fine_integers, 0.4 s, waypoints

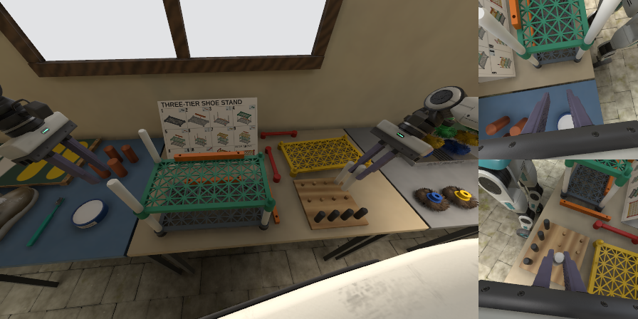R 363 -481 168, -4 49 -87, 100 8 0, 20. L 529 303 219, -5 -26 -97, -98 20 0, 38. Base. Head -15 47. Camera 147 -20 585, 66 -18 -73, -26 -97 0
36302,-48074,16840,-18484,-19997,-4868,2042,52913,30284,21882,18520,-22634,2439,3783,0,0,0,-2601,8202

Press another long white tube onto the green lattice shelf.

42375,-36509,23354,-18443,-19967,-4892,0,52934,30282,21872,18518,-22632,2442,3783,1,-1,-3,-2595,8198
